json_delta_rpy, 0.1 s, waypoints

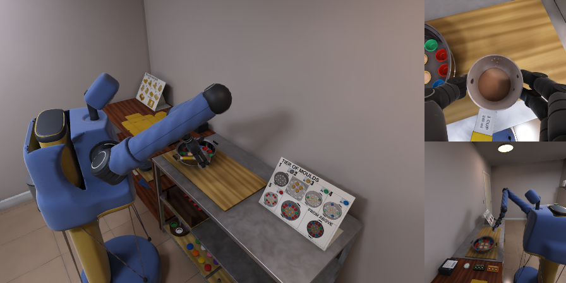R 600 -77 167, 48 -5 -87, -12 -99 -1, 71, tips 0 -49 177, 15 45 178, -15 43 178. Base. Camera 60 -1252 1093, 39 76 -52, 90 -44 2

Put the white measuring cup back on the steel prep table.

{"arm": {"position": {"x": 5.4, "y": -26.8, "z": 0.8}, "rotation": {"roll": -0.5, "pitch": -1.4, "yaw": -3.1}, "grip": 0.37, "thumb": {"thumb_x": 0.0, "thumb_y": 9.8, "thumb_z": -0.9}, "index": {"index_x": 0.0, "index_y": -8.0, "index_z": -0.9}, "middle": {"middle_x": 0.0, "middle_y": -7.0, "middle_z": -0.9}}, "base": {"forward": -0.1, "left": 0.5, "turn_left": 0.0}}
